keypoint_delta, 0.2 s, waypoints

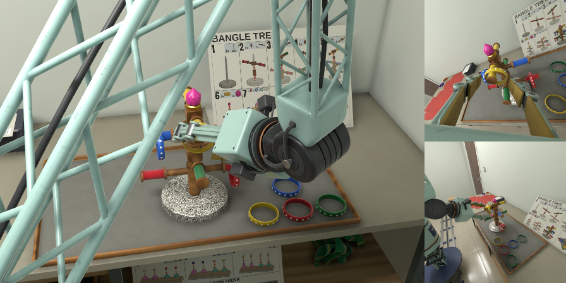R -16 603 853, -49 50 71, 81 57 15, 87. Camera 1642, 1 57 82, 100 -1 0

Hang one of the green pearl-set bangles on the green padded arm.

R503497496
